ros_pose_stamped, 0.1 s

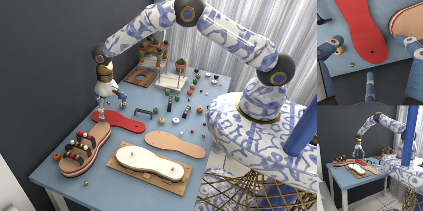R 612 168 849, 0 0 -100, 72 70 0, 113, tips 0 -65 146, 55 32 146, -56 32 147. Base. Camera 145 742 1490, 29 -70 -65, -90 -43 6
pose: {position: {x: 0.6124, y: 0.1677, z: 0.8490}, orientation: {x: 0.388, y: 0.922, z: -0.001, w: 0.002}}
gripper: {position: 0.1128}
thumb: {thumb_x: 0.0000, thumb_y: -0.0647, thumb_z: 0.1464}
index: {index_x: 0.0552, index_y: 0.0319, index_z: 0.1464}
middle: {middle_x: -0.0560, middle_y: 0.0325, middle_z: 0.1468}
base: {forward: 0.0000, left: 0.0000, turn_left: 0.000}

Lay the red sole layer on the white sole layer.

pose: {position: {x: 0.6274, y: 0.1585, z: 0.8358}, orientation: {x: 0.388, y: 0.922, z: 0.000, w: 0.006}}
gripper: {position: 0.1131}
thumb: {thumb_x: 0.0000, thumb_y: -0.0645, thumb_z: 0.1462}
index: {index_x: 0.0555, index_y: 0.0322, index_z: 0.1463}
middle: {middle_x: -0.0563, middle_y: 0.0327, middle_z: 0.1463}
base: {forward: -0.0001, left: -0.0001, turn_left: 0.000}
